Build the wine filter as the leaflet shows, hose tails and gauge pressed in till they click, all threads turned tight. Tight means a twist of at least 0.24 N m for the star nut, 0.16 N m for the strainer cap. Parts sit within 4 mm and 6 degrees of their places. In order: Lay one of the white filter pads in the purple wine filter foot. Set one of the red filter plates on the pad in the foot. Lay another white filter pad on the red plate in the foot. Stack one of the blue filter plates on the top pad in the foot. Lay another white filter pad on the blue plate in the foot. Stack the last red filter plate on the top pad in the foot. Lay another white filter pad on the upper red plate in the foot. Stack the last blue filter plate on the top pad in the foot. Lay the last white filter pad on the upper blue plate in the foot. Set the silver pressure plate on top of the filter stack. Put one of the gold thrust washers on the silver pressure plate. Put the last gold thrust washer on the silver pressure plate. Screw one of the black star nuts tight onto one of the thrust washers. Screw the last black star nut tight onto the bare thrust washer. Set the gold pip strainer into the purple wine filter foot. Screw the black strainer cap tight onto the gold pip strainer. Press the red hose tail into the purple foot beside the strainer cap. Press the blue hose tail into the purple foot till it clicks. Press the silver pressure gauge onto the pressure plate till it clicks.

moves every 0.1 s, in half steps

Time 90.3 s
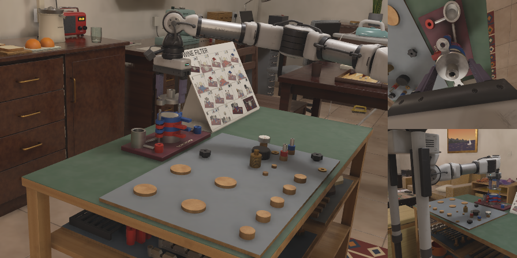C518 R488591594500600499419500559075e579539591

R500502500
hold
hold
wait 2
R500504500
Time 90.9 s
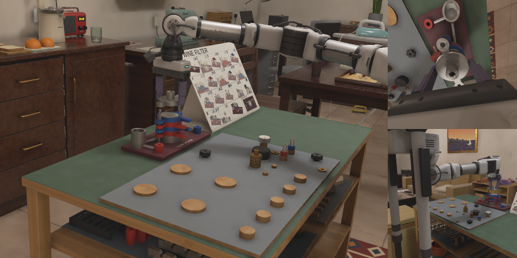C518 R488591594500600500419500559075e579539591

R501512502
R501516502
R502512499
R502504499
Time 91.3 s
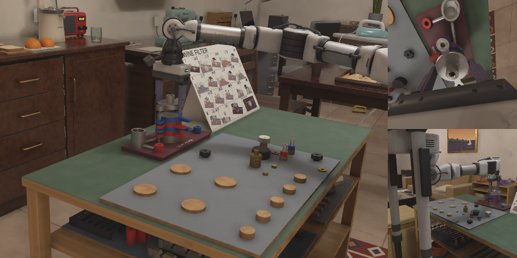C518 R488595594500600500419500559075e579541591

hold
hold
hold
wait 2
R500508500
